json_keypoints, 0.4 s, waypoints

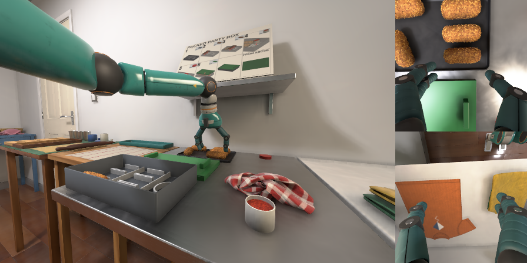R 379 -493 236, 0 0 -100, 0 100 0, 126, tips 0 -75 146, 12 74 147, -12 74 147. L 690 196 60, 30 -1 -95, -8 -100 -2, 92, tips 0 55 145, 12 -54 147, -12 -54 147. Base. Head 24 4. Camera 177 37 161, 91 40 -7, 40 -92 0
{"right": {"points": [379.2, -492.9, 356.5, 379.2, -566.0, 236.5, 379.3, -419.9, 236.4], "thumb": [0.0, -74.9, 145.6], "index": [11.5, 73.6, 146.7], "middle": [-11.5, 73.6, 146.7]}, "left": {"points": [653.5, 196.3, 173.9, 685.4, 139.9, 58.5, 694.4, 251.4, 60.7], "thumb": [0.0, 55.1, 145.2], "index": [11.5, -54.0, 147.0], "middle": [-11.5, -53.9, 146.6]}, "base": [0.0, 0.0, 0.000], "head": [0.415, 0.069]}

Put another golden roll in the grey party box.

{"right": {"points": [379.2, -493.1, 356.4, 379.1, -566.2, 236.4, 379.3, -420.1, 236.3]}, "left": {"points": [676.0, 192.8, 157.0, 713.6, 134.7, 42.7, 716.8, 251.9, 44.4], "thumb": [0.0, 58.1, 145.2], "index": [11.5, -57.0, 147.0], "middle": [-11.5, -56.9, 146.6]}, "base": [0.1, 0.1, 0.000]}
